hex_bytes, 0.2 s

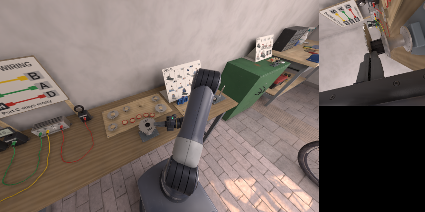R -25 583 391, -100 3 -4, 3 100 0, 2. Base. Camera 688, 0 72 69, 100 0 0

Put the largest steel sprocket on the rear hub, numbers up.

80C86180584B7EB7FDFE0800800800
